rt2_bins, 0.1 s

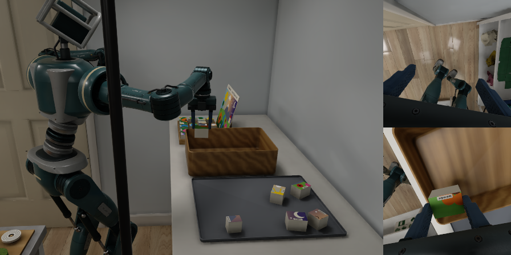R 331 -456 184, 0 -1 -100, 61 -79 1, 55. L 379 263 191, 0 0 -100, 42 -91 0, 110. Base. Camera -613 -1199 630, 72 60 -35, 65 -76 1

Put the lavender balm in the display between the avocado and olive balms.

0 142 141 129 130 127 147 132 128 128 128 128 128 128 0 128 128 128
